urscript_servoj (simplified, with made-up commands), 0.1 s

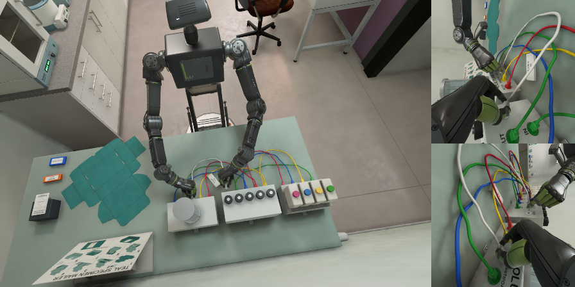R joints 48 15 -27 49 72 -56 -114, 681 -144 52, 66 6 -75, -8 100 0, 0, tips 17 38 123, 16 59 125, 7 45 62, -10 43 56, -22 42 51. L joints 52 14 -39 62 68 -55 -94, 665 54 110, 65 -7 -75, 14 99 2, 1, tips 15 -36 124, 16 -59 125, 7 -45 63, -10 -43 56, -22 -42 51. Torso joints 461. Base. Camera 911 41 1175, -42 -1 -91, 14 99 -7
right: servoj([0.8307, 0.2654, -0.4660, 0.8573, 1.2586, -0.9733, -1.9855])
right: rq_move(255)
right: set_thumb([0.017, 0.038, 0.123])
right: set_index([0.016, 0.059, 0.125])
right: set_middle([0.007, 0.045, 0.062])
right: set_ring([-0.010, 0.043, 0.056])
right: set_little([-0.022, 0.042, 0.051])
left: servoj([0.8994, 0.2464, -0.6847, 1.0783, 1.1807, -0.9641, -1.6403])
left: rq_move(252)
left: set_thumb([0.015, -0.036, 0.124])
left: set_index([0.016, -0.059, 0.125])
left: set_middle([0.007, -0.045, 0.063])
left: set_ring([-0.010, -0.043, 0.056])
left: set_little([-0.022, -0.042, 0.051])
set_torso([0.461])
set_base([0.000, 0.000, 0.0000])

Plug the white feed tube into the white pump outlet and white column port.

right: servoj([0.8409, 0.2602, -0.4633, 0.8366, 1.2605, -0.9651, -1.9984])
right: set_thumb([0.015, 0.059, 0.113])
right: set_index([0.021, 0.033, 0.113])
right: set_middle([0.006, 0.045, 0.063])
right: set_ring([-0.010, 0.042, 0.056])
left: servoj([0.8996, 0.2459, -0.6843, 1.0745, 1.1823, -0.9635, -1.6434])
left: rq_move(255)
left: set_thumb([0.017, -0.046, 0.120])
left: set_index([0.018, -0.048, 0.121])
set_base([0.000, 0.000, -0.0004])
